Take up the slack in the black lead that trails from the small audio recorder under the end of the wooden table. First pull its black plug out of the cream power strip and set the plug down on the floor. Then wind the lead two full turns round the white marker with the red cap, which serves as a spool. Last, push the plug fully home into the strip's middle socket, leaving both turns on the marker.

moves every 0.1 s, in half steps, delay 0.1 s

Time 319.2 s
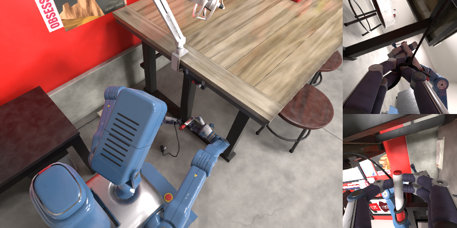C554 R534774440426488566481598497011t500483631i512511630m488510630e538729350 L518783441595484473475408469000t500487637i512504642m488512640e431720436

R488486486505486481500 L492498484
R491490488504490485500 L494498488
R493494492 L495498494
hold
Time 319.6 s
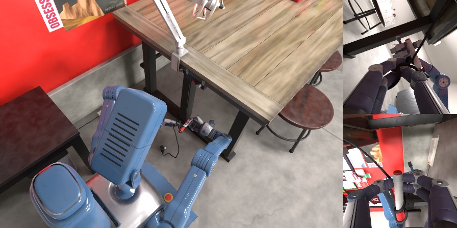C554 R532772438419497558497600500011t500483631i512511630m488510630e538726349 L517783437595484473475408469000t500487638i512504642m488512640e429719436

R497498498500498500500 Lt500481483
hold
R498498496
hold
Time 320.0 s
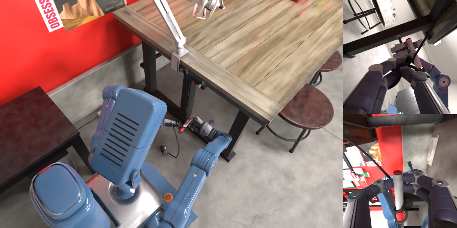C554 R531771438418498558498600500011t500483631i512511630m488510630e538726349 L516783437595484473475408469000t500487638i512504642m488512640e429719436

hold
Ri500484492m500481485 Lt500482484
hold
hold
R498496499 L502488501
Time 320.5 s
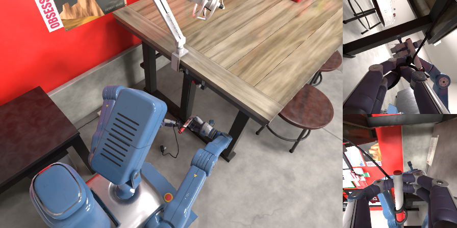C554 R531771437418498558498600500011t500483631i512511630m488510629e538726349 L516783437595484472475408469000t500486637i512504642m488512640e429719436

R497494500 L505480504
R497490500 L508472506
R498490503 L511468506t500482483
R499492502 L514470505
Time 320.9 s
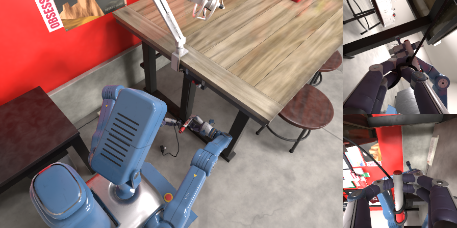C554 R531771438418498558498600500011t500483631i512511630m488510629e538726349 L518780437595484472475408469000t500486638i512504642m488512640e429717435

R497494500 L515472507
L514478505
L510482503t500482485
L507486501
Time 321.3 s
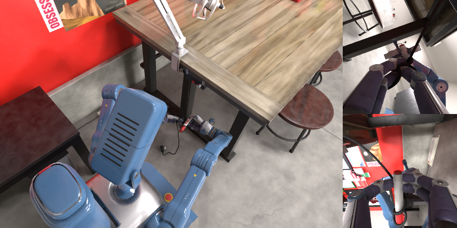C554 R531770439418498558498600500011t500483631i512511631m488510629e537726349 L521775439595484472475408469000t500486637i512505641m488512640e430713433

L506490499
hold
Lt500482484
hold
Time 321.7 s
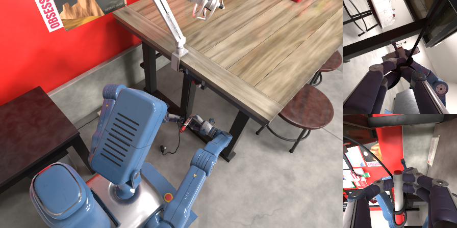C554 R531770439418498558498600500011t500483631i512511631m488510629e537726349 L523773439595484472475408469000t500486637i512505641m488512640e431712432

hold
L499498504
L499498507
L501500508t500482483
L501500508
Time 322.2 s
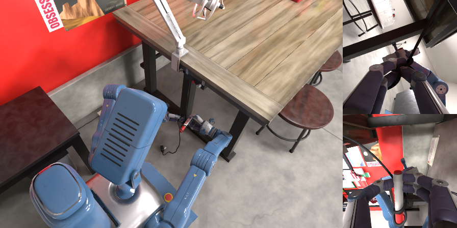C554 R531770439418498558498600500011t500483631i512511631m488510629e537726349 L523773440595484472475408469000t500486637i512505641m488512640e432712433

L499500507t500483485
hold
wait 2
L499498502
L499498504
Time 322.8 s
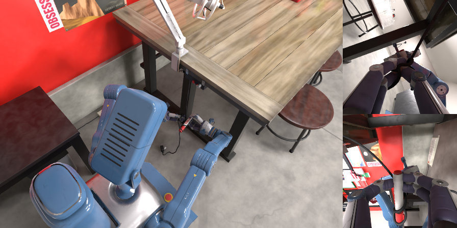C554 R531770439418498558498600500011t500483631i512511631m488510629e537726349 L523774441595484472475408469000t500486637i512506641m488512640e432713433

L499500507t500482484
L499500507
hold
Lt500482483
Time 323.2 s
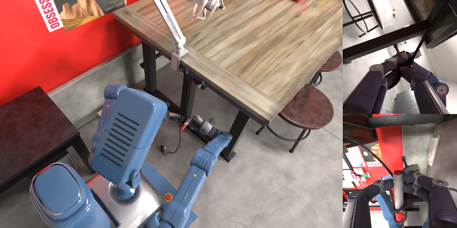C554 R531770439418498558498600500011t500483631i512511631m488510629e537726349 L523774442595484472475408469000t500486638i512506641m488512640e433714433

hold
hold
Lt500483485i500518488
hold
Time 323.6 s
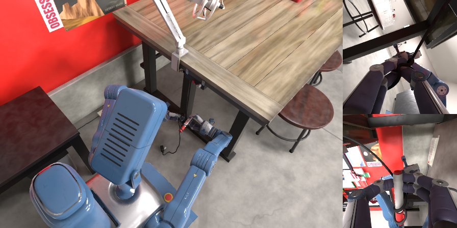C554 R531770439418498558498600500011t500483631i512511631m488510629e537726349 L524774442595484472475408469000t500486637i512506641m488512640e433714433

hold
L499498504
L501498506
L501500506
L499500504
L499498504
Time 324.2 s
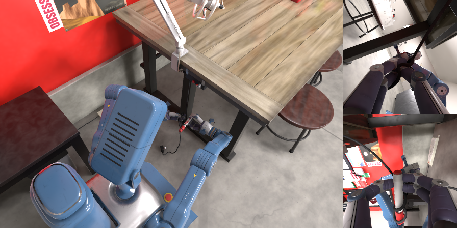C554 R531770439418498558498600500011t500483631i512511631m488510629e537726349 L524774443595484472475408469000t500486637i512506641m488512640e433714433

Lt500482484
L497498500
Lt500482483
hold
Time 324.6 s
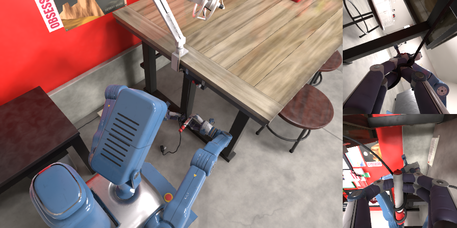C554 R531770439418498558498600500011t500483631i512511631m488510629e537726349 L524774444595484472475408469000t500486637i512507641m488512639e433714433

Lt500483485
hold
L499498502
L499498504
L499498504
L501500506
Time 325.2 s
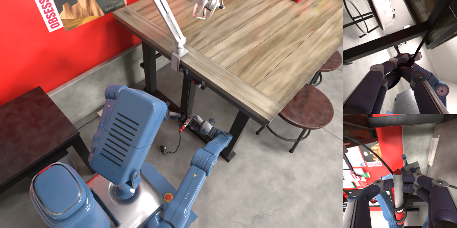C554 R531770439418498558498600500011t500483631i512511631m488510629e537726349 L524775444595484473475408469000t500486637i512507641m488512639e434714433

L501500506
hold
R498498496 Lt500482484
hold
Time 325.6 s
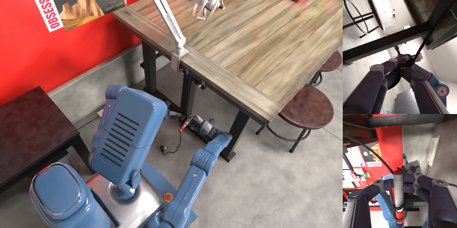C554 R531770439418498558498600500011t500483631i512511630m488510629e537726349 L524775445595484472475408469000t500486638i512507641m488512639e434715433

Lt500482483
hold
Lt500483485
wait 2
L498500506
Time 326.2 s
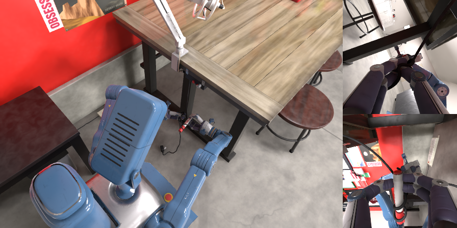C554 R531770439418498558498600500011t500483631i512511630m488510629e537726349 L524775445595484472475408469000t500486637i512507641m488512639e434715433

L500502510
L500502513
L501500511t500483484
L501500508
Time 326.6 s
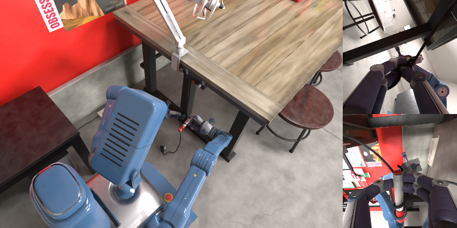C554 R531770439418498558498600500011t500483631i512511630m488510629e537726349 L525775447595484472475408469000t500486637i512507641m488512639e435716434

hold
Ri500482489m500483490
hold
Lt500483485
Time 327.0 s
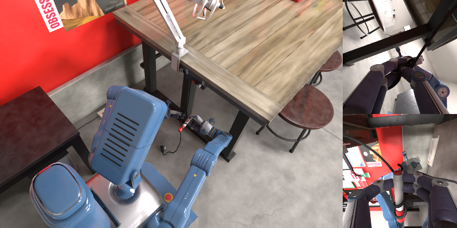C554 R531770439418498558498600500011t500483631i512511630m488511630e537726349 L525776448595484472475408469000t500486636i512507641m488513639e435716434

Lt500483486
hold
L499498504
L500500510t500483485
L500502513
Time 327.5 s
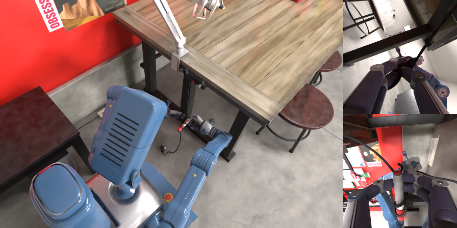C554 R531770439418498558498600500011t500483631i512511630m488511630e537726349 L525776448595484473475408469000t500486637i512507641m488513639e435716434

L501502511
L501500506
Lt500482484
hold
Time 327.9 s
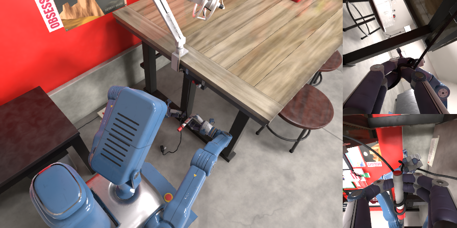C554 R531770439418498558498600500011t500483631i512510630m488511630e537726349 L525776450595484472475408469000t500486637i512507641m488513639e436717434

hold
L498498496
L496496492t500483485
L493496487
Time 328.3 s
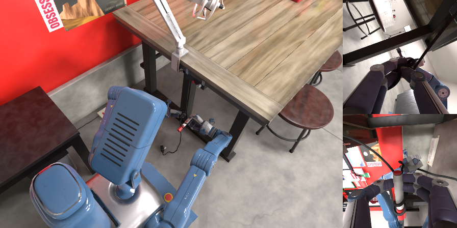C554 R531770439418498558498600500011t500483631i512511630m488511630e537726349 L525776449595484473475408469000t500485637i512507641m488513639e436717434

L488500480
L485512481
L483522482
L485530481
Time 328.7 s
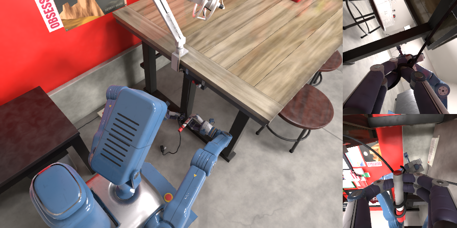C554 R531770439418498558498600500011t500483631i512511630m488511630e538726349 L523778446595484473475408469000t500485637i512507641m488513639e434717434

L488532476t500483484
L494532472
L497530468500502500500
L500526470
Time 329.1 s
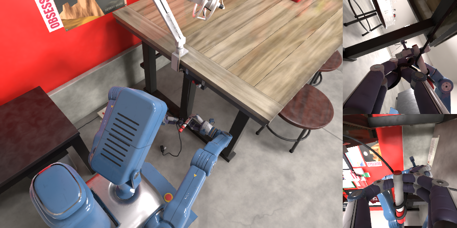C554 R531770439418498558498600500011t500483631i512511630m488511630e538726349 L521785441595484473475408469000t500486637i512507641m488513639e436720436

L502520471
L502514474t500483486
L504510478
L503504487500500500500
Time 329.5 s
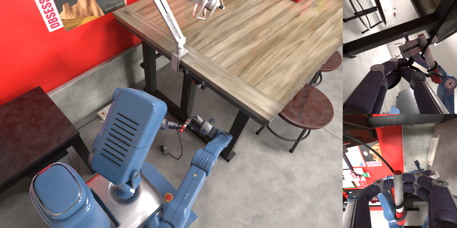C554 R531770439418498557498600500011t500483631i512511630m488511630e538726349 L522789435595483472475408469000t500485637i512508640m488513639e441722435

Lt500483485
hold
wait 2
Lt500483484
L500500497
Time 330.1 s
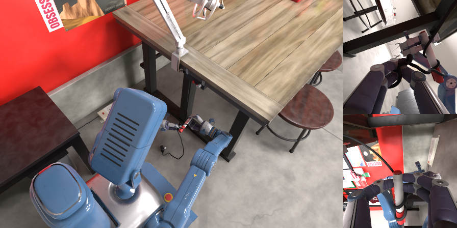C554 R531770439418498557498600500011t500483631i512511630m488511630e538726349 L523790434595484472475408469000t500485637i512508640m488513639e442723435

L505502494
L510506487
L513508483t500483485
L517508478
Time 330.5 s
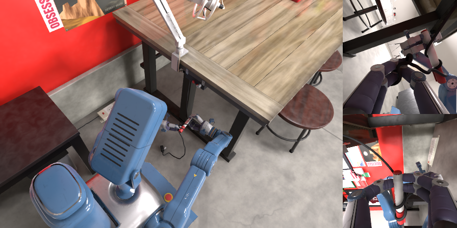C554 R531770439418498557498600500011t500483631i512511630m488511630e538726349 L524791432595484472475408469000t500485636i512509640m488513639e446723434

L522506474
L524504473
L520502475
L516500479
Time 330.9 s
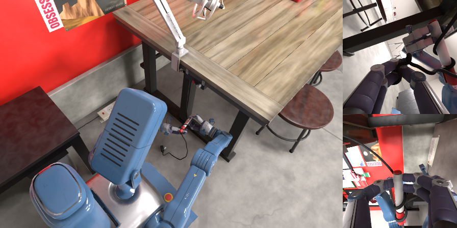C554 R531770439418498557498600500011t500483631i512511630m488511630e538726349 L529792428595484472475408469000t500485637i512508640m488513639e453724431

L512498484
L507496491
hold
Lt500483484
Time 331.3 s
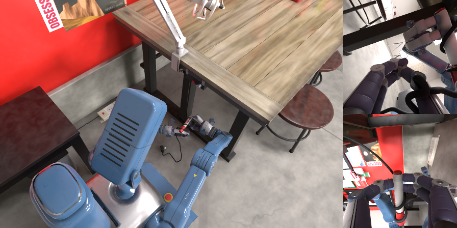C554 R531770439418498557498600500011t500483631i512511630m488511630e538726349 L532793425595484472475408469000t500485637i512508640m488513639e457723428

hold
hold
Lm500514490
Lt500484486
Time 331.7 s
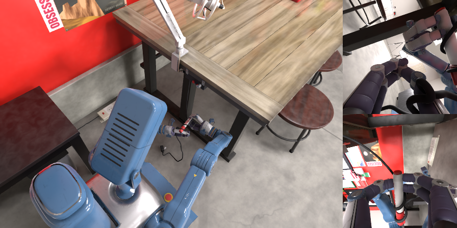C554 R531770439418498557498600500011t500483631i512511630m488511630e538726349 L532792425595484472475408469000t500485636i512509640m488513639e458723428

hold
hold
Lt500483485
hold
L498498499503500500500t500489490i500508495m500506495
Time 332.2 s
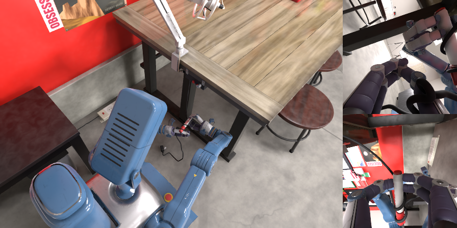C554 R531770439418498557498600500011t500483631i512511630m488511630e538726349 L532792425595484472475408469000t500485637i512509640m488513639e458723428

L497498500507500498500t500513504i500481506m500478507
L494498501514502495500t500546511i500451508m500450509
L492498501518502493500t500557509i500445506m500445508
L489496501525502491500t500559509
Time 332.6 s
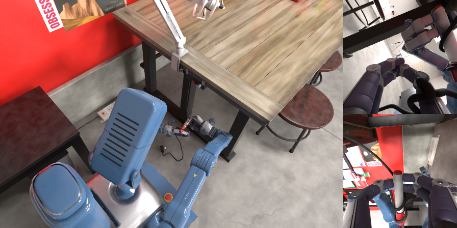C554 R531770439418498557498600500011t500483631i512511630m488511630e538726349 L531792425594484470473411463000t500493638i512498642m488500642e457723429

L487496500529502489500t500541504i500464501m500461502
L486496502531502489500t500519499
L486496502533502487500t500508499
L486496502533504487500i500498500m500496499
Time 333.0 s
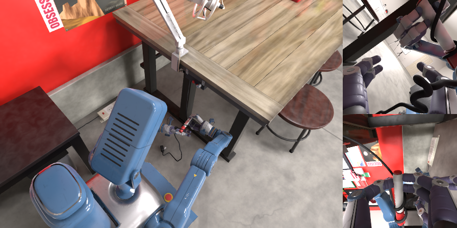C554 R531770439418498557498600500011t500483631i512511630m488511630e538726349 L528792425592483466466423446079t500548646i512451647m488453647e454724431

L484496501533504487500t500502499
L484496501534502486500
L486498502532502484500
L487498500528502486500
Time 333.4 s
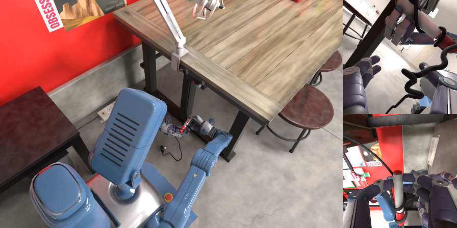C554 R531770439418498557498600500011t500483631i512511630m488511630e538726349 L525792425590483459457445428084t500551645i512450647m488450646e450724433

L487498500528502486500
L487498500524502488500
L489500501520502490500
L492498501516502492500
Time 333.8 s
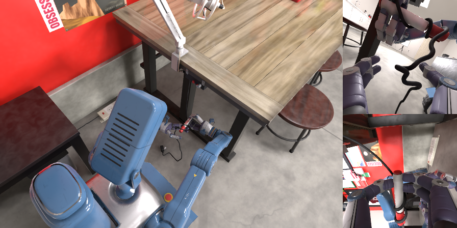C554 R531770439418498557498600500011t500483631i512511630m488511630e538726349 L523792425588484455452462421084t500551645i512450647m488450646e448725434

L494498501512502494500
hold
L498498499501500498500
L498498499
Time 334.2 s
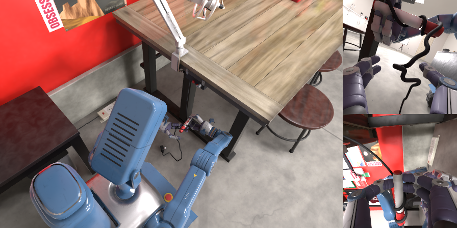C554 R531770439418498557498600500011t500483631i512511630m488511630e538726349 L522792426587484453450468419084t500551645i512450647m488450646e447725434

hold
hold
L483500509499500502500t500492500i500507500m500508500
L465504519496502502500t500487500i500511500m500512500
L445508528492502504500i500511500m500512500
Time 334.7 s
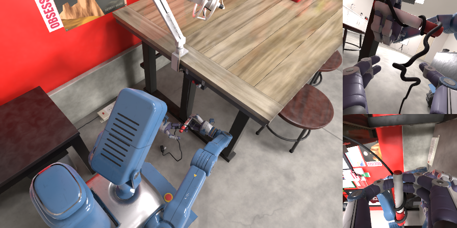C554 R531770439418498557498600500011t500483631i512511630m488511630e538726349 L521792426587484453451468419082t500550645i512451647m488451646e446725435

L433512534489502507500i500512500m500512500
L421512543487502507500t500493500i500512500m500512500
L420508542485504509500t500489500i500512500m500512500
L440496522482504514500t500488500i500512500m500510500
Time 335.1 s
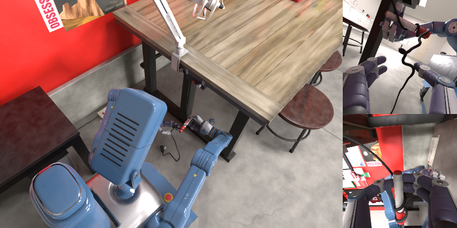C554 R531770439418498557498600500011t500483631i512511630m488511630e538726349 L505795435587483453451458424053t500537646i512467647m488468647e426730441

L465480503477504520500t500489500i500506500m500505500
L482470491473506522500t500494500i500505500m500504500
L490468487473506522500t500497499i500503499
L492466484473506522500t500490497i500509498m500508498
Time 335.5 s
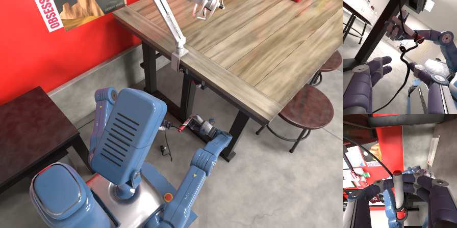C554 R531770439418498558498600500011t500483631i512511630m488511630e538726349 L499792436587487453455441433035t500527646i512475647m488475646e415728440

L491466483473506522500t500495498i500503499m500502499
L491468483476504522500t500490498i500506499m500506499
L491466483474504523500t500503501i500496501m500497501
L489464484473506522500t500504502
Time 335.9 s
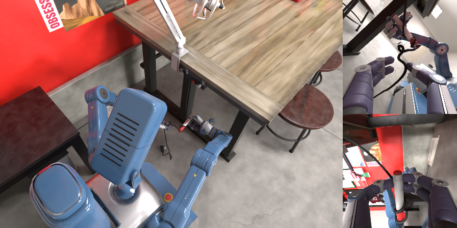C554 R531770439418498558498600500011t500483631i512511630m488511630e538726349 L498786432588491452464423448024t500521644i512480646m488480645e403725438

L489466484473506522500t500507502
L489466484473506522500t500503501
L488464483473506522500
L486464482473506522500t500499499
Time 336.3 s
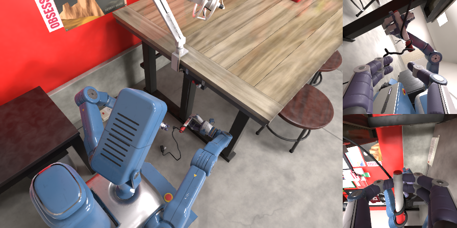C554 R531770439418498557498600500011t500483631i512511630m488511630e538726349 L497779429587496450476409466032t500526646i512477647m488477646e392725434

L486466482473504522500
L486466482472504524500t500499500
L488466480473506522500
L496466476473506522500
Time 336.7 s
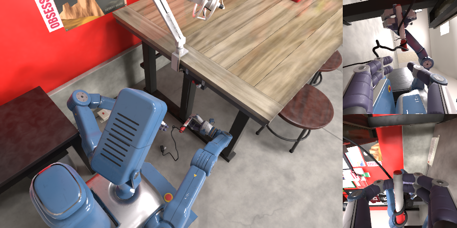C554 R531770439418498557498600500011t500483631i512511630m488511630e538726349 L495773426585499448491401486031t500525645i512477647m488477646e381729430

L509470469476504522500
L533480460485502513500
L557492453
L561500457
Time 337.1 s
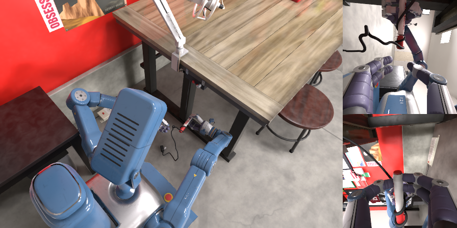C554 R531770439418498557498600500011t500483631i512511630m488511630e538726349 L501767418583502445504400502031t500524646i512477647m488477646e395713429

L552502462
L539500472
L525498481
L513498490
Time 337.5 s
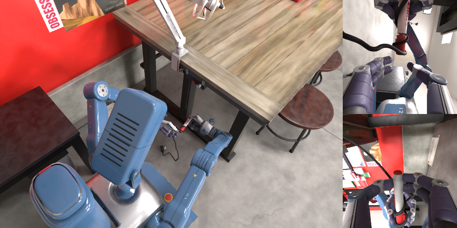C554 R531770439418498557498600500011t500483631i512511630m488511630e538726349 L511768412583502445504400502031t500524646i512476647m488477646e413702427

hold
hold
hold
hold
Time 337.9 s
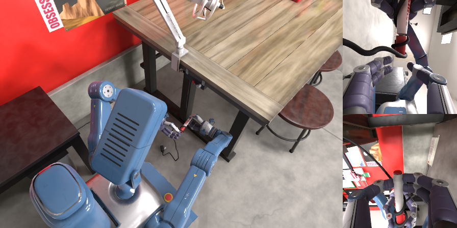C554 R531770439418498557498600500011t500483631i512511630m488511630e538726349 L513768411584502445504400502031t500524646i512476647m488477646e418701426

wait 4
L496498499
hold
hold
hold
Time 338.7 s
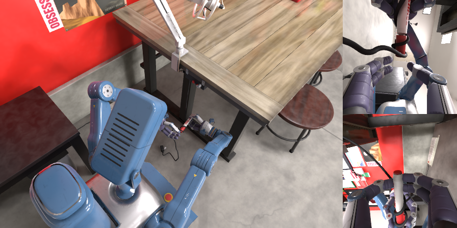C554 R531770439418498557498600500011t500483631i512511630m488511630e538726349 L513768410584502445504400502031t500524646i512476647m488477646e417701426

L498498499499500502500t500497499i500502500m500501500
R498498496 L500500497t500489496i500508498m500507498
R498500496 L504502495t500495498i500503499m500503499
R498502496 L504504495t500488496i500509497m500509497
R498502493 L502504497t500500501i500501500m500501500
